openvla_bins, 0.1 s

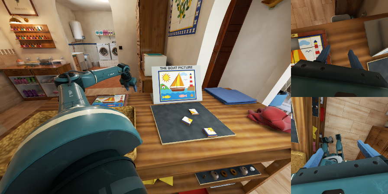R 392 84 -57, 0 87 50, 55 42 -73, 110. L -111 -59 776, 13 56 82, 95 15 -26, 58. Base. Head 57 30. Camera 442, 0 -87 -50

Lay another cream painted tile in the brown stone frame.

128 128 128 128 128 128 255 148 132 122 129 139 134 135 128 128 128 128 128
